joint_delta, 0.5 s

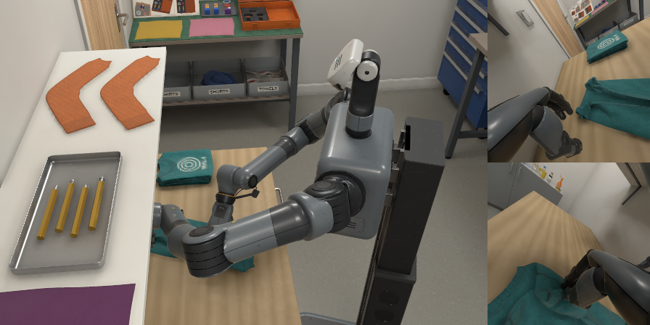R joints 25 40 -57 115 58 -52 -24, 411 28 61, 0 10 -100, 9 99 10, 0, tips 14 39 123, 24 50 125, 6 51 125, -13 48 121. L joints 76 61 -98 100 68 -26 29, 628 129 140, -1 0 -100, -76 65 0, 47, tips 17 -15 123, 26 -78 125, 6 -79 125, -15 -79 121. Torso joints 734. Base. Camera 49 1025 1273, 22 -74 -64, -96 -27 -2

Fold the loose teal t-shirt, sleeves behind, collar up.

R411590608505801605227501t508538479i498476487m500488493r500500500 Lt500500500i500500500m500501500r500500500 B500500500
